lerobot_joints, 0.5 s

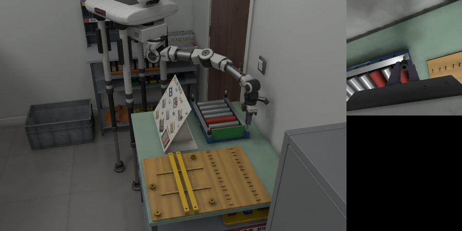R joints -25 98 115 38 -115 -82 -65, 936 94 110, 0 0 -100, 82 -57 0, 19. Torso joints 675. Base. Camera 1862 -1242 1169, -64 54 -54, 66 76 -2
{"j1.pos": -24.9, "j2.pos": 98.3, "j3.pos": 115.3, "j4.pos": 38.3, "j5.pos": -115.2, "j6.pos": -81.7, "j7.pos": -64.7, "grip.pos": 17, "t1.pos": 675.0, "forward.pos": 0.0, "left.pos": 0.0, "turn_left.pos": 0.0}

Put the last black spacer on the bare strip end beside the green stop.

{"j1.pos": -24.8, "j2.pos": 97.8, "j3.pos": 115.3, "j4.pos": 37.9, "j5.pos": -114.8, "j6.pos": -81.4, "j7.pos": -64.5, "grip.pos": 9, "t1.pos": 675.0, "forward.pos": -0.1, "left.pos": -0.1, "turn_left.pos": 0.0}
